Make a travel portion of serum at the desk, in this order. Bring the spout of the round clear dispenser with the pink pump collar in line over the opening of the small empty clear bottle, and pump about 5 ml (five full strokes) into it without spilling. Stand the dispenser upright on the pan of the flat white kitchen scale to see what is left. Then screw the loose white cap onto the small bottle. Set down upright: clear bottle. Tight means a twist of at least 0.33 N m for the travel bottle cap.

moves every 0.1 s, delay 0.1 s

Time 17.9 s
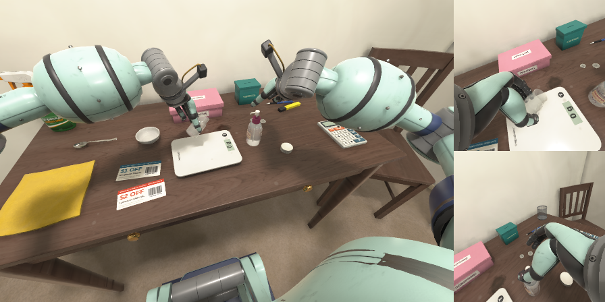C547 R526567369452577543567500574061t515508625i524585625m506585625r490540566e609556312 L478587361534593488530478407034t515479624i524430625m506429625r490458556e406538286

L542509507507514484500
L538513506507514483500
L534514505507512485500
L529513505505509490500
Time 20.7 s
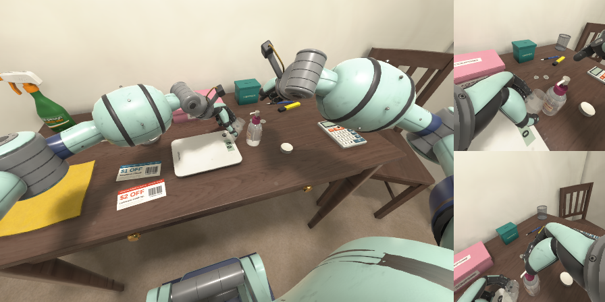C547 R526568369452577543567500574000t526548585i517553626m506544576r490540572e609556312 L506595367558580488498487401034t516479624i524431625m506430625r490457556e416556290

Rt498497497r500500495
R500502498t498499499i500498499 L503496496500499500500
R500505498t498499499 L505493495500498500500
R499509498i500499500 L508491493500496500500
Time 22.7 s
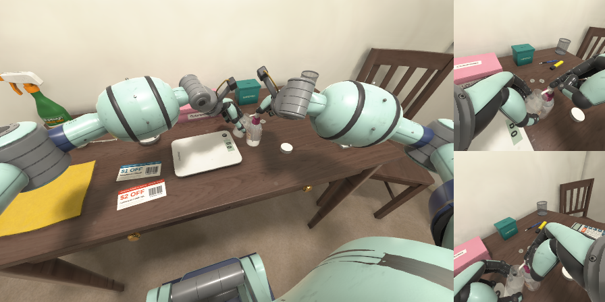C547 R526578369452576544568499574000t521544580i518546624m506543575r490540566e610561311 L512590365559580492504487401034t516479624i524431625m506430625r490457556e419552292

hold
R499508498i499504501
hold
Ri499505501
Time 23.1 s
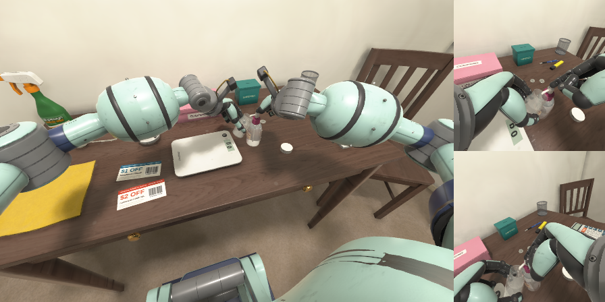C547 R526578369452576544567499574000t521544580i518546624m506543575r490540566e610561310 L512590365559580492504487401034t516479624i524431625m506430625r490457556e419552292

Ri499505502
hold
hold
Ri498506502
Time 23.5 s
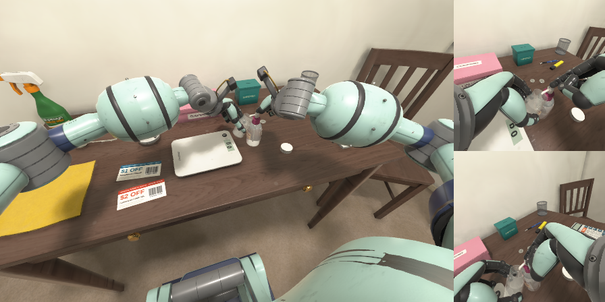C547 R526578369452576544568499574000t521544580i518546624m506543575r490540566e610561310 L512590365559580492504487401034t516479624i524431625m506430625r490457556e419552292

Ri499505501
hold
Ri498506502
hold
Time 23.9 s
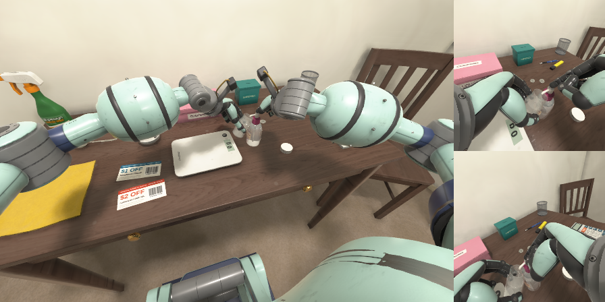C547 R526578369452576544567499574000t521544580i518546624m506543575r490540566e610561310 L512590365559580492504487401034t516479624i524431625m506430625r490457556e419552292

hold
Ri498507502
hold
Ri498507502
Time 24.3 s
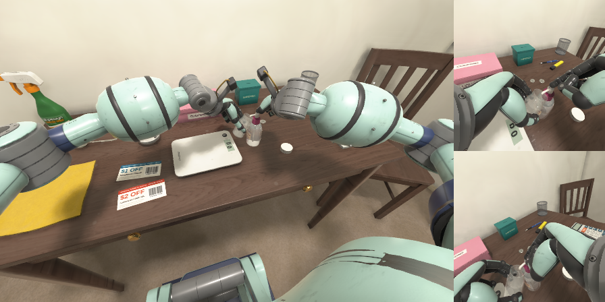C547 R526578369452576544567499574000t521544580i517547624m506543575r490540566e610561311 L512590365559580492504487401034t516479624i524431625m506430625r490457556e419552292

hold
hold
Ri498507502
hold
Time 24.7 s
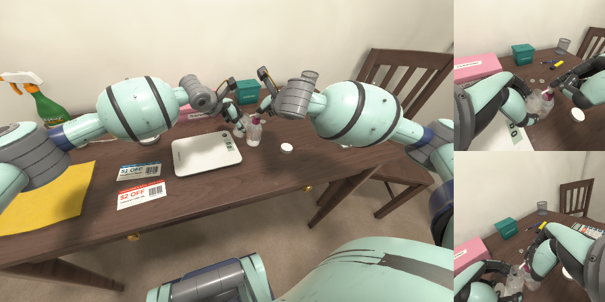C547 R526578369452576544567499574000t521544580i517547624m506543575r490540566e610561311 L512590365559580492504487401034t516479624i524431625m506430625r490457556e419552292

hold
Ri498508502
hold
hold
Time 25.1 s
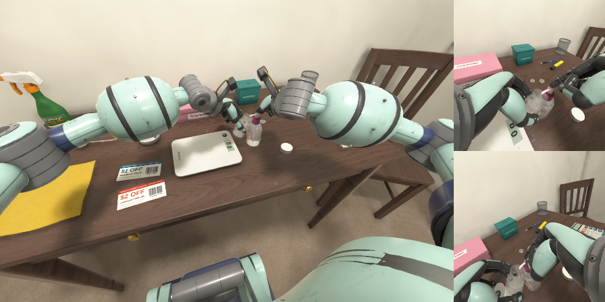C547 R525578369452576544567499574000t521544580i517547624m506543575r490540566e610561311 L512590365559580492504487401034t516479624i524431625m506430625r490457556e419552292

hold
hold
hold
Ri498509502
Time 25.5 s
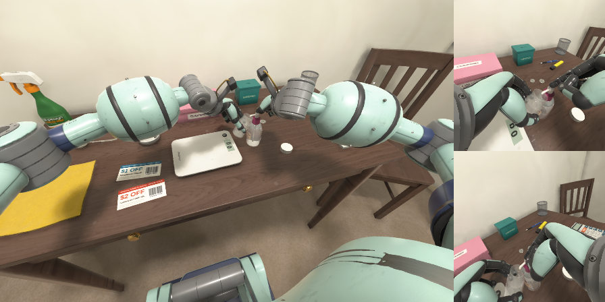C547 R525578369452576544567499574000t521544580i517547624m506543575r490540566e610561311 L512590365559580492504487401034t516479624i524431625m506430625r490457556e419552292

hold
hold
R500497499i498510503
R500487499
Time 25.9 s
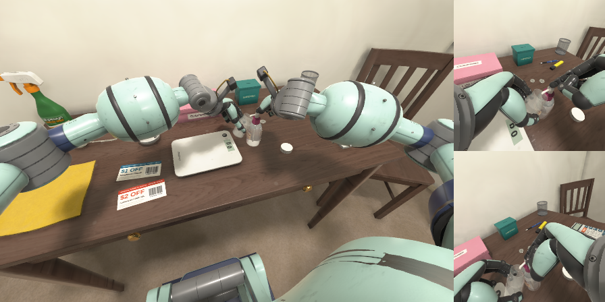C547 R525578369452576544567500574000t521544580i517547624m506543575r490540566e610561311 L512590365559580492504487401034t516479624i524431625m506430625r490457556e419552292

R500489499i498509502
Ri499501500
R500503498i501495499
R500509498i501495499e498504501
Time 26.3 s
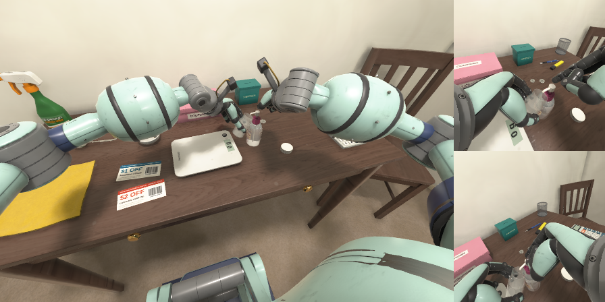C547 R525575368452577543567500574000t521544580i516552626m506543575r490540566e609560311 L512590365559580492504487401034t516479624i524431625m506430625r490457556e419552291

R501512499e499504500
R500513499i500498499
R500511499
R499506498
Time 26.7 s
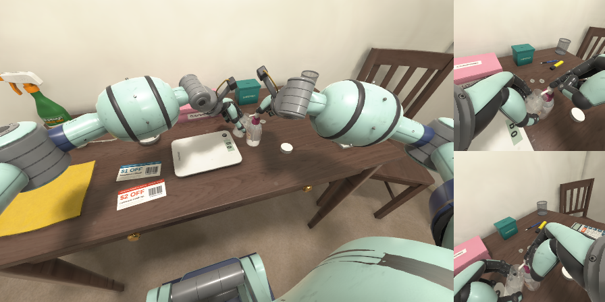C547 R526578369452576544567499574000t521544580i518546624m506543575r490540566e610560311 L512590365559580492504487401034t516479624i524431625m506430625r490457556e419552292

R499496498i499502501
R499486498i499505502
R499488499i499503501
R500495499
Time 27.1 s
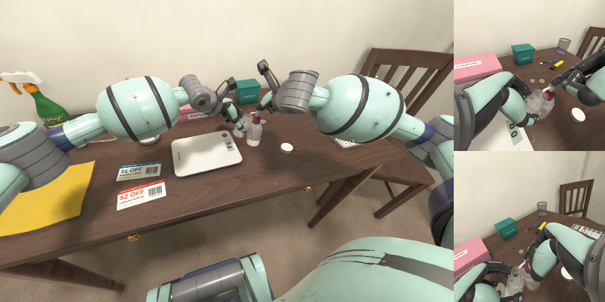C547 R525575368452577543567500574000t521544580i517548625m506543575r490540566e610559311 L512590365559580492504487401034t516479624i524431625m506430625r490457556e419552291

R501504498
R501510498
R500513499
R500513499i500500501
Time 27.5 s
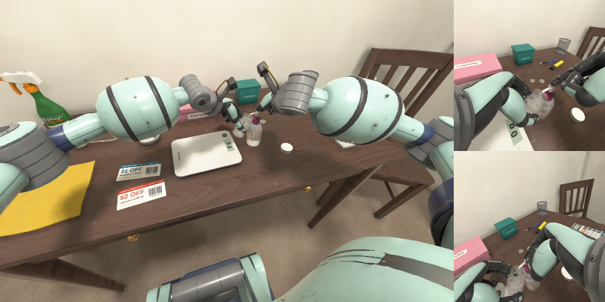C547 R526577369452576544567500574000t521544580i517547624m506543575r490540566e610560311 L512590365559580492504487401034t516479624i524431625m506430625r490457556e419552292

R499511499
R499506498
R499496498 Lt502480495i499509498m499511496
R499487499e492495508
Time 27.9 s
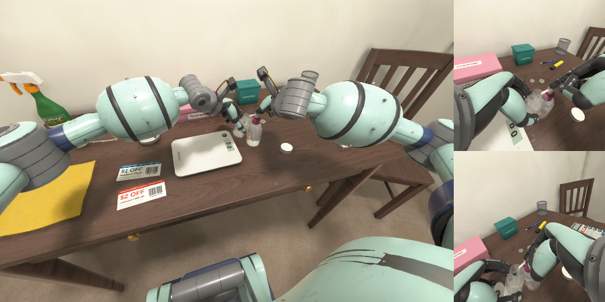C547 R526578369452576544567500574000t521544580i518545624m506543575r490540566e610561310 L512590365559580492504487401034t516479624i524431625m506430625r490457556e419552292

R499489499i499503501
hold
R501503498
R501510499
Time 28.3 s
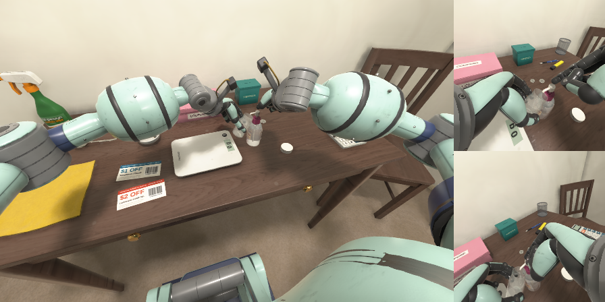C547 R525574369452577543567500574000t521544580i517548625m506543575r490540566e610559311 L512590365559580492504487401034t516479624i524430625m506430625r490457556e419552291

R500513499
R500513499
R500511498i500501500
R499507498
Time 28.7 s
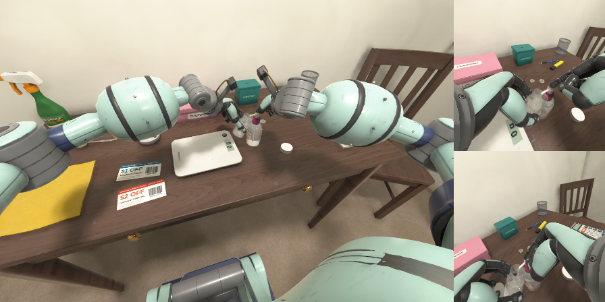C547 R526578369452576544567499574000t521544580i518546624m506543575r490540566e610561311 L512589365559580492504487401034t516479624i524430625m506430625r490457556e419552292

R499497499
R499486499
R499488498i499503501
R500495499
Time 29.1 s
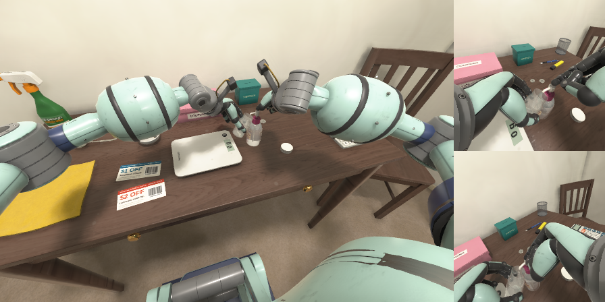C547 R525575368452577543567500574000t521544580i518545624m506543575r490540566e610560311 L512590365559580492504487401034t516479624i524430625m506430625r490457556e419552291

R500503499i500502501 Lt500481496i499510498
R500510499
R500512499
R501513498e498504500
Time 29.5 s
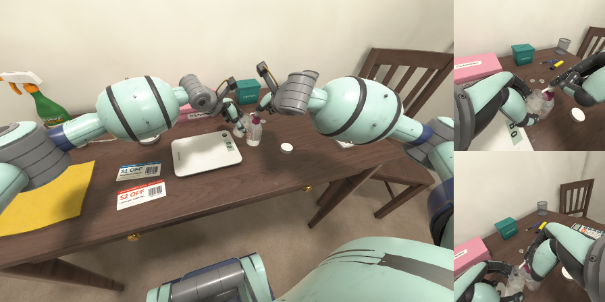C547 R525577369452576543567500574000t521544580i518546624m506543575r490540566e609560311 L512590365559580492504487401034t516480624i524431625m506430625r490457556e419552292

R500511498i499503501
R500506498
R499496499i499504501
R499487499i498504501
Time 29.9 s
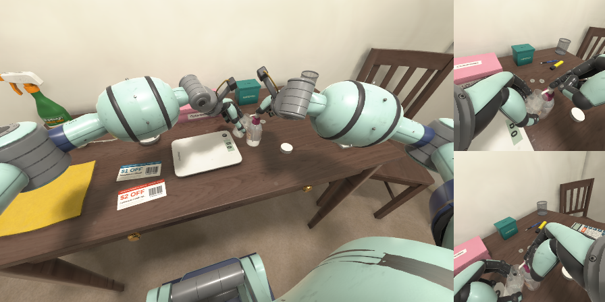C547 R526578369452576544567500574000t521544580i518546624m506543575r490540566e610560310 L512590365559580492504487401034t516480624i524431625m506430625r490457556e419552292

R500489498i499504501
Ri499503501
Ri500502501
R500498499
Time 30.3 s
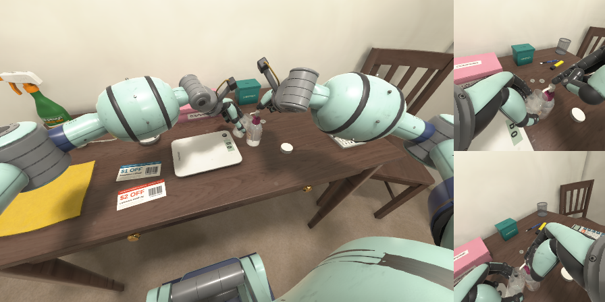C547 R525574368452577543567500574000t521544580i517548624m506543575r490540566e610559311 L512590365559580492504487401034t516480624i524431625m506430625r490457556e419552291

Ri500499500
Ri500499500
hold
hold
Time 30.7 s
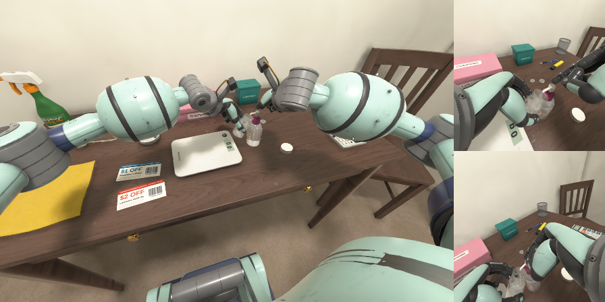C547 R525574368452577543567500574000t521544580i517547624m506543575r490540566e609559311 L512590365559580492504487401034t516480624i524431625m506430625r490457556e419552291

hold
hold
hold
hold
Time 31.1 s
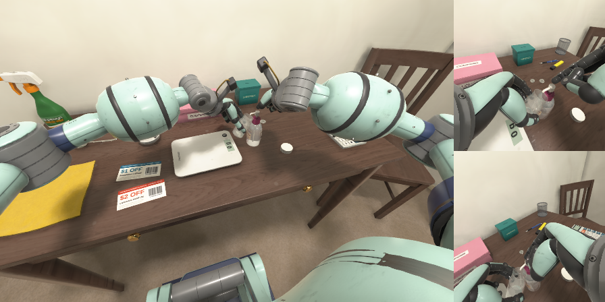C547 R525574368452577543567500574000t521544580i517547624m506543575r490540566e609559311 L512590365559580492504487401034t516480624i524431625m506430625r490457556e419552291

hold
hold
R503495497 L498501497
R505490495 L495503497
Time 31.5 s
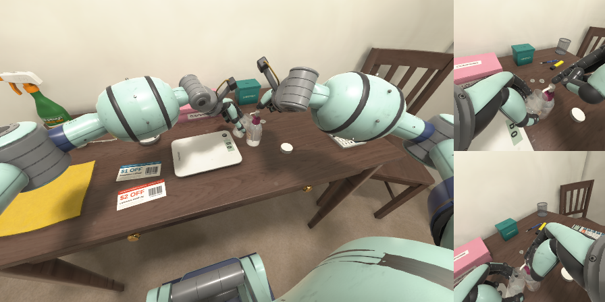C547 R525574368452577543567500574000t521544580i517547624m506543575r490540566e609559311 L512590365559580492504487401034t516480624i524431625m506430625r490457556e419552291

R508481493501499501500 L491504495
R511474491501497501500 L487501494501499500500
R516474491502492503500 L486489493501498499500
R519482492503488505500 L489475492501498498500
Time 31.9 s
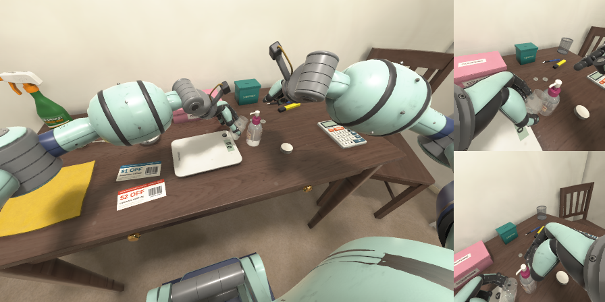C547 R529565366450576542564500576000t521544580i517547624m506543575r490540566e613556309 L507591363560580493505488401034t516480624i524431625m506430625r490457556e415553290

R522504493504486507500 L491464491501497497500e490487498
R523526494505485507500 L492460490501497497500e489484497
R520539495504487506500 L492456491502497497500e492484498
R515546496503489505500 L492454491502497497500e491484496
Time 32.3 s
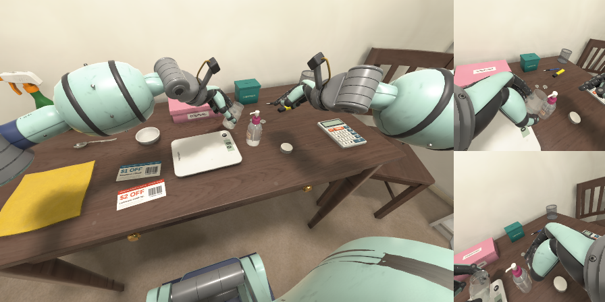C547 R538570364435568534547500588000t521544580i517547624m506543575r490540566e631548290 L503575360563577498509490401034t516480624i524431625m506430625r490457556e408547288

R511544497502492504500e503498493 L491452491502496496500e491483496
R508534497e499506500 L491453490502496496500e491483497
R505521498e497510506 L488459486502496496500
R502511497500500500500e495510508 L483464482503495494500
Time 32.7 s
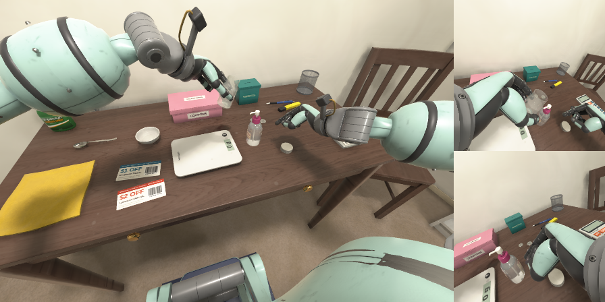C547 R542586363429564529538500592000t521544580i517547624m506543575r490540566e636543280 L499554356568573504514492401034t516480624i524431625m506430625r490457556e403538285

R500504498 L475478476503494493500
L469489470504492492500
L465495466505491491500
L464498464505491491500
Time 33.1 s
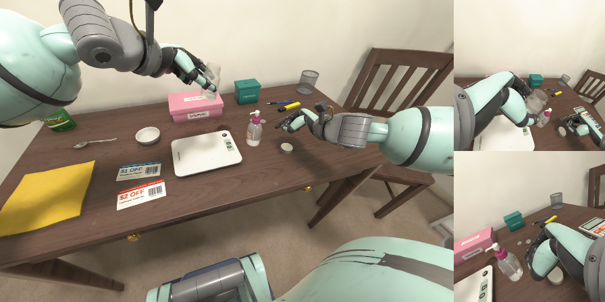C547 R542588363429564529538500592000t521544580i517547624m506543575r490540566e636544280 L488545346574565517525496403034t516480624i524431625m506430625r490457556e391538276

R501499498 L466503466504492491500
L470510470504493492500e471521462
L477521477503494493500
L483534483502495495500
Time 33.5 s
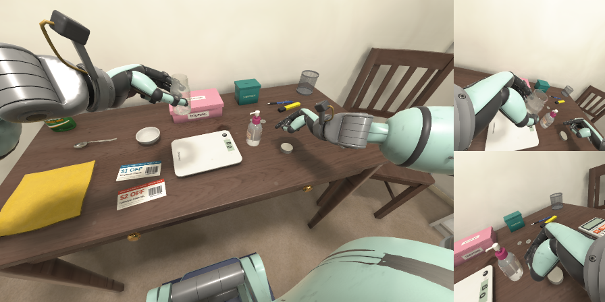C547 R542588363429564529538500592000t521544580i517547624m506543575r490540566e636544280 L473548332579553531537500407034t515480624i524431625m506430625r490457556e376546259

L489543487502496496500
L491547489502497497500
L492548490502497497500e497533475
L492548490502497497500e499531475
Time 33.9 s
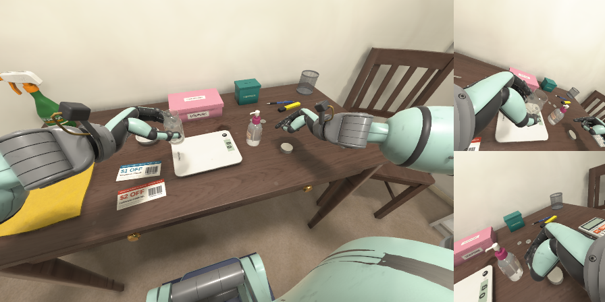C547 R542588362429564529538500592000t521544580i517547624m506543575r490540566e636544280 L468567327580547537542500409034t515480624i524431625m506430625r490457556e371560246

L492545490501497497500e501529476
L493542491501497497500e502526478
L494534493
L496524495
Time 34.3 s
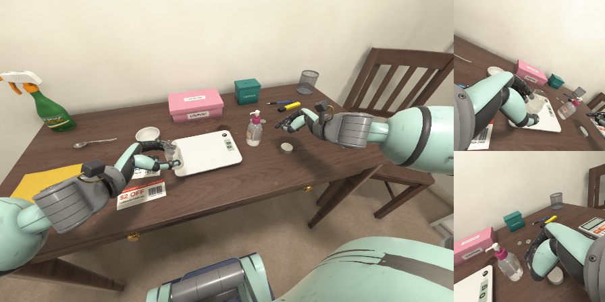C547 R542588362429564529538500592000t521544580i517547624m506543575r490540566e636544280 L465586324581542541546500411034t515480624i524431625m506430625r490457556e371573234

L498514496500499500500
L500506498
hold
hold
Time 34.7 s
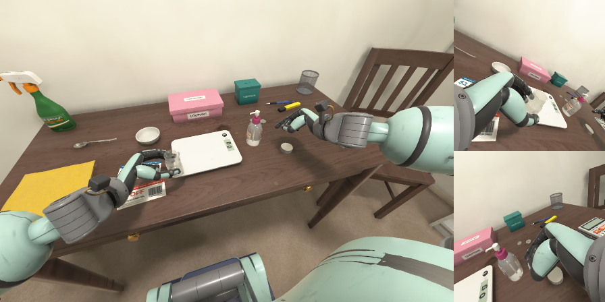C547 R542588363429564529538500592000t521544580i517547624m506543575r490540566e636544280 L464591323580542542546500411034t515480624i524431625m506430625r490457556e372577230

hold
hold
Ri500502501
Rt499500510i499512503m500500506
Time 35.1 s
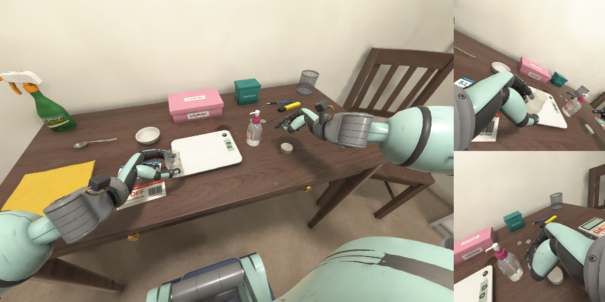C547 R542588363429564529538500592000t521544580i517548624m506543575r490540566e636544280 L464591323580542542546500411034t515480624i524431625m506430625r490457556e372577230

Rt497488533i500527504m499505524
Rt495461543i503545502m499529544
Rt495449532i504543499m501552542
Rt497457512i504530497m503552526 Lt502480496i498510498m500510497
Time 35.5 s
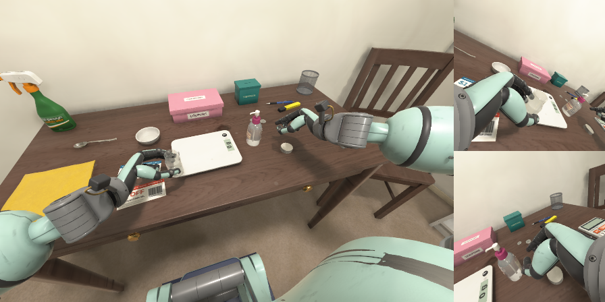C547 R542588363429564529538500592031t517523620i519581629m506557611r490540566e636544280 L464591323580542542546500411034t515480624i524431625m506430625r490457556e372577230

Rt499476499i503517496m500536507
Ri503509498m500518500
Rt500496499 L500500498
hold
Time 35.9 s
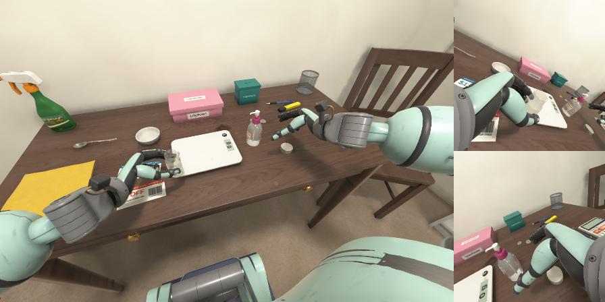C547 R542588362429564529538500592096t516489623i523605625m506605626r490540566e636544280 L464591323580542542546500411034t516480625i523431626m506430625r490457556e372577230

R500500499t499503501i500495501m500498500
R497502501t500507501i500491501m500494499
R492505503t500510501i500489501m500490500
R488507505t500510500i500494500m500489500
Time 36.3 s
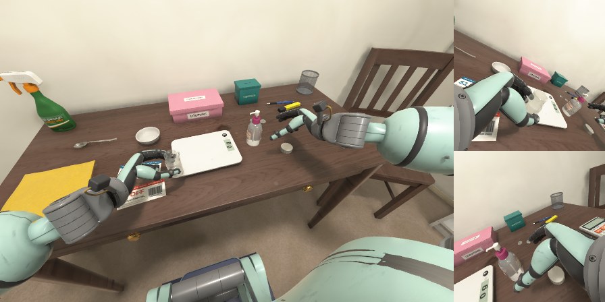C547 R541589363429564529538500592092t515493624i523598625m506602625r490540566e636544281 L464591323580542542546500411034t516480625i523431626m506430625r490457556e372577230

R485508506t500504500i500495500m500494500
R484509506t500504500i500496500m500495500
R484509506t500504500i500498500m500499500
R485509506t500501500
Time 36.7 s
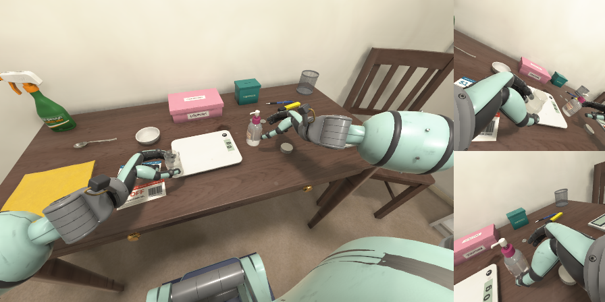C547 R534593366429564529538500592076t515501624i523591625m506593625r490540566e632552287 L464591323580542542547500411034t516480625i523431626m506430625r490457556e372577229

R486508506t500502500i500497500m500497500
R488506505t500504500i500495500m500495500 Lt501480495
R490504503t500507500i500493500m500493500
R495502501t500509500i500492500m500492500
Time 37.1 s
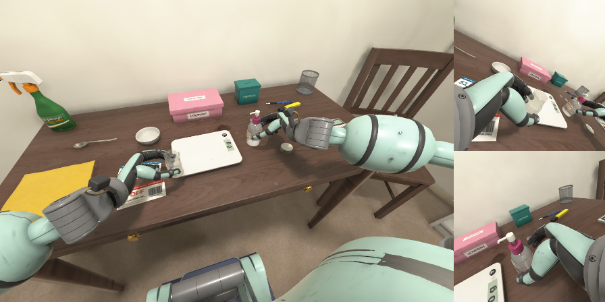C547 R528596369429564529538500592069t515505624i523588625m506589625r490540566e627559293 L464591323580542542547500411034t516480625i523431626m506430625r490457556e372577229

Rt500510500i500491500m500490500
Rt499511500i500490500m500489500
Rt499505500i500489500m500489500
Rt500496500i500489500m500489500
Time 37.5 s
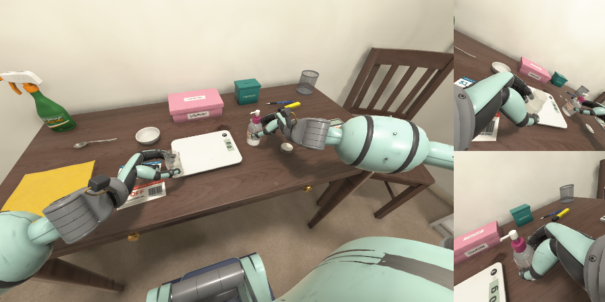C547 R527597369429564529538500592047t515515625i523577625m506577625r490540566e626560294 L464591323580542542546500411034t516480624i523431626m506430625r490457556e372577229

Rt500501500i500499500m500499500
Rt501513498i500499499m500499498r500501498
Rt501525496i499497499m500498498r500500497
Rt502524495i499492498m500491497r500500497
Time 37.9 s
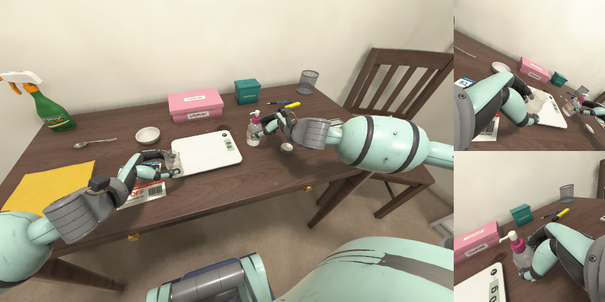C547 R527597369429564529538500592045t515515624i524576625m506574625r490540565e626560294 L464591323580542542546500411034t516480624i523431626m506430625r490457556e372577229

Rt502519496i499489498m500489497r500500497
Rt502520497i499486498m500487497r500500497
Rr500500497
Rt502521496i499487498r500501497
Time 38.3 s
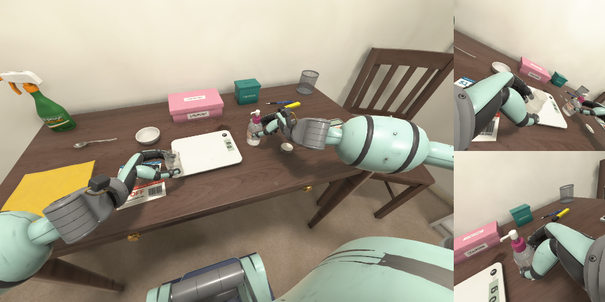C547 R527597369429564529538500592043t515517624i524576626m506574625r490540561e626560294 L464591323580542542546500411034t516480624i523431626m506430625r490457556e372577229

hold
R500498499i499489498r500501497 Lt500480495
R500494499
R499487498
